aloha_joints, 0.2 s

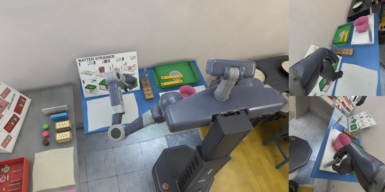R joints 92 67 -105 120 91 -64 -51, 312 -202 129, 0 0 -100, 25 97 0, 15, tips 14 30 124, 23 62 125, 5 59 125, -10 43 56, -22 42 51. L joints 90 69 -66 99 98 -89 -43, 393 371 253, 0 0 -100, -65 76 0, 36, tips 15 -21 124, 21 -72 125, 4 -72 125, -12 -73 122, -28 -75 109. Torso joints 620. Base. Camera -474 493 1442, 55 -14 -83, -22 -98 2
[1.572, 1.204, -1.154, 1.730, 1.713, -1.560, -0.755, 0.38, 0.015, -0.021, 0.124, 0.021, -0.072, 0.125, 0.004, -0.072, 0.125, -0.012, -0.073, 0.122, -0.028, -0.075, 0.109, 1.609, 1.172, -1.827, 2.100, 1.590, -1.122, -0.889, 0.16, 0.014, 0.030, 0.124, 0.023, 0.062, 0.125, 0.005, 0.059, 0.125, -0.010, 0.043, 0.056, -0.022, 0.042, 0.051, 0.620, 0.000, 0.000, 0.000]

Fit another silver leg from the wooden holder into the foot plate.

[1.572, 1.204, -1.154, 1.729, 1.713, -1.560, -0.756, 0.37, 0.015, -0.021, 0.125, 0.021, -0.072, 0.125, 0.004, -0.072, 0.125, -0.012, -0.073, 0.122, -0.027, -0.075, 0.109, 1.581, 1.223, -1.715, 2.141, 1.663, -1.178, -0.824, 0.36, 0.014, 0.021, 0.124, 0.023, 0.072, 0.125, 0.006, 0.071, 0.125, -0.010, 0.041, 0.060, -0.021, 0.040, 0.054, 0.620, 0.000, 0.000, 0.000]
